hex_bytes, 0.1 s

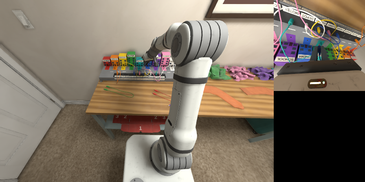R 73 435 674, -25 87 42, -90 -6 -42, 10. Base. Camera 578, 0 76 65, 100 0 0

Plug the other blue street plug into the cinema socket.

79472683C80D7907B4FFF800800800
